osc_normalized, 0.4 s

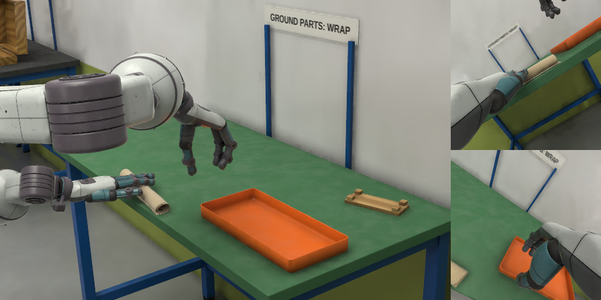R 675 -374 956, 0 -1 -100, 99 -12 0, 54, tips 21 21 154, 34 95 154, 9 95 155. L 593 -93 750, 47 -7 -88, -87 11 -48, 37, tips 73 -128 92, 38 -177 119, 6 -192 123. Base. Camera -252 -1573 1536, 60 73 -34, 76 -65 -4

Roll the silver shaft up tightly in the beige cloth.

[0.000, 0.000, 0.000, 0.000, 0.000, 0.000, 0.09, 0.000, 0.000, 0.000, 0.000, 0.000, 0.000, 0.000, 0.000, 0.000, -0.040, 0.001, -0.002, 0.000, 0.000, 0.000, 0.64, 0.000, 0.000, 0.000, 0.000, 0.000, 0.000, 0.001, -0.005, -0.010, 0.000, 0.000, 0.000]
